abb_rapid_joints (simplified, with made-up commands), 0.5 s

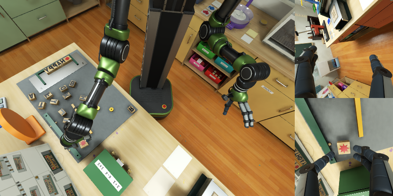R joints 22 20 60 -31 -51 -129, 581 -466 72, 0 0 -100, -50 86 0, 46, tips 0 -32 145, 12 31 146, -12 31 146. L joints 10 -12 124 0 -100 -1, 496 295 251, 77 14 -62, -61 -9 -78, 126, tips 0 75 145, 12 -74 147, -12 -74 147. Torso joints 766. Base. Camera 679 -203 869, -41 10 -91, 2 99 10
T_ROB_R: MoveAbsJ [21.5,20.5,60.1,-30.9,-51.3,-128.5], v10, fine, tool0;
T_ROB_R: g_MoveTo 45.7;
T_ROB_R: Set_thumb [0.0,-31.8,145.1];
T_ROB_R: Set_index [11.5,31.0,146.2];
T_ROB_R: Set_middle [-11.5,30.9,146.3];
T_ROB_L: MoveAbsJ [10.2,-12.4,124.3,-0.4,-100.1,-0.9], v10, fine, tool0;
T_ROB_L: g_MoveTo 126.1;
T_ROB_L: Set_thumb [0.0,75.2,145.4];
T_ROB_L: Set_index [11.5,-74.0,146.6];
T_ROB_L: Set_middle [-11.5,-74.0,146.6];
Set_torso [765.5];
Set_base [0.0,0.0,0.0];

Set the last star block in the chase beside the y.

T_ROB_R: MoveAbsJ [21.4,20.9,58.3,-31.0,-49.8,-128.3], v20, fine, tool0;
T_ROB_R: g_MoveTo 46.0;
T_ROB_R: Set_thumb [0.0,-32.0,145.1];
T_ROB_R: Set_index [11.5,30.6,146.3];
T_ROB_R: Set_middle [-11.5,31.3,146.3];
T_ROB_L: Set_index [11.5,-74.1,146.5];
T_ROB_L: Set_middle [-11.5,-74.1,146.5];
Set_base [0.1,0.1,0.0];
